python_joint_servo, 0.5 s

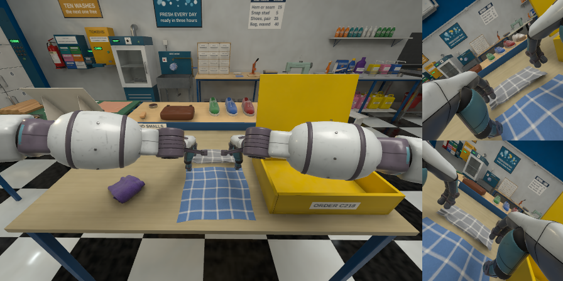R joints 119 46 -96 113 34 -66 78, 805 -109 80, 24 0 -97, 97 6 24, 57, tips 21 19 153, 34 97 155, 9 97 155. L joints 129 42 -109 113 -143 63 -92, 804 90 78, 23 -1 -97, -97 5 -23, 60, tips 21 -17 154, 33 -97 155, 9 -97 154. Torso joints 367. Base. Head 0 32. Camera 246 0 520, 85 0 -52, 0 -100 0
right.servo_j([2.072, 0.801, -1.680, 1.977, 0.601, -1.157, 1.368])
right.gripper.move(0.057)
right.move_thumb(0.021, 0.019, 0.153)
right.move_index(0.034, 0.097, 0.155)
right.move_middle(0.009, 0.097, 0.155)
left.servo_j([2.256, 0.731, -1.910, 1.967, -2.504, 1.097, -1.609])
left.gripper.move(0.060)
left.move_thumb(0.021, -0.017, 0.154)
left.move_index(0.033, -0.097, 0.155)
left.move_middle(0.009, -0.097, 0.154)
torso.move(0.367)
base.move(0.000, 0.000, 0.000)
head.move(-0.001, 0.550)

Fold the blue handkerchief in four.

right.servo_j([2.113, 0.870, -1.669, 2.120, 0.849, -1.271, 1.322])
right.gripper.move(0.064)
right.move_thumb(0.021, 0.016, 0.153)
right.move_index(0.034, 0.100, 0.155)
right.move_middle(0.009, 0.100, 0.155)
left.servo_j([2.306, 0.757, -1.898, 2.103, -2.249, 1.196, -1.646])
left.gripper.move(0.064)
left.move_thumb(0.021, -0.016, 0.154)
left.move_index(0.033, -0.100, 0.155)
left.move_middle(0.009, -0.100, 0.154)
head.move(-0.003, 0.550)
